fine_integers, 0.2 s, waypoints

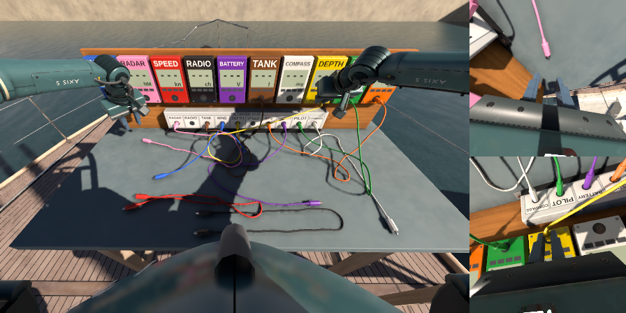R 653 -297 158, 69 -1 -73, 1 100 0, 13. L 615 365 87, 26 26 -93, -73 69 -1, 31. Base. Head 0 46. Camera 107 0 440, 70 0 -72, 0 -100 0
65341,-29661,15767,121,23840,-64,1285,61535,36474,8684,-11045,25573,2005,3084,0,0,0,-5,8013

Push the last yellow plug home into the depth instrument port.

66323,-29852,15936,122,23565,-88,0,61356,35075,6985,-12150,24198,2856,3084,14,9,4,-12,8009
